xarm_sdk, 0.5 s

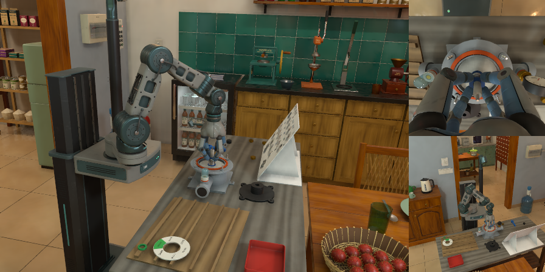R 413 135 121, 0 0 -100, 64 77 0, 27, tips 0 -22 156, 23 0 156, 0 23 156, -23 0 157. Base. Camera 815 -1187 705, -30 89 -34, 94 33 3
arm.set_servo_cartesian([412.9, 134.6, 120.6, -180.0, 0.1, 140.5])
arm.set_gripper_position(141)
arm.move_thumb(0.0, -22.4, 156.4)
arm.move_index(23.0, 0.0, 156.3)
arm.move_middle(0.0, 23.2, 156.3)
arm.move_ring(-22.6, 0.0, 156.6)
base.move(0.0, 0.0, 0.0)

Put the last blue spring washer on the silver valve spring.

arm.set_servo_cartesian([413.0, 134.7, 120.5, -180.0, 0.1, 140.5])
arm.set_gripper_position(214)
arm.move_thumb(0.0, -29.8, 156.7)
arm.move_index(30.2, 0.0, 156.8)
arm.move_middle(0.0, 29.3, 156.7)
arm.move_ring(-30.2, 0.0, 156.9)
